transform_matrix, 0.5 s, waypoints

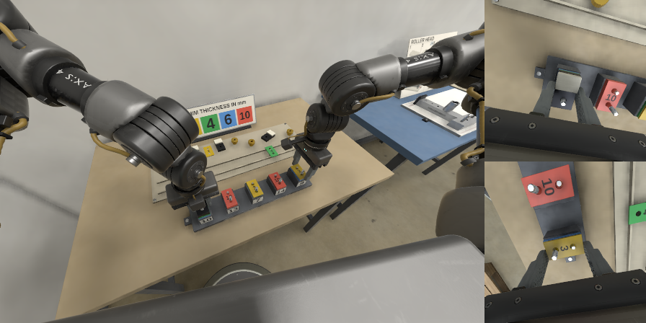R 416 -270 921, 0 1 -100, 98 21 0, 59. L 343 69 928, 8 2 -100, 22 -98 0, 34. Base. Head -10 50. Camera 125 -13 1364, 63 -11 -77, -17 -99 0
right matrix: -0.212 0.977 0.001 0.416 0.977 0.212 0.005 -0.270 0.005 0.002 -1.000 0.921; gripper: 0.059
left matrix: 0.973 0.218 0.076 0.343 0.217 -0.976 0.017 0.069 0.077 0.000 -0.997 0.928; gripper: 0.034
base: 0.000 0.000 0.000
head: -0.173 0.881

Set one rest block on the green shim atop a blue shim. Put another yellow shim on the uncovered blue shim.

right matrix: -0.211 0.978 0.000 0.417 0.978 0.211 -0.002 -0.270 -0.002 -0.001 -1.000 0.921; gripper: 0.074
left matrix: 0.973 0.219 0.075 0.343 0.218 -0.976 0.017 0.069 0.077 0.000 -0.997 0.927; gripper: 0.049
base: 0.000 0.000 0.001
head: -0.175 0.881
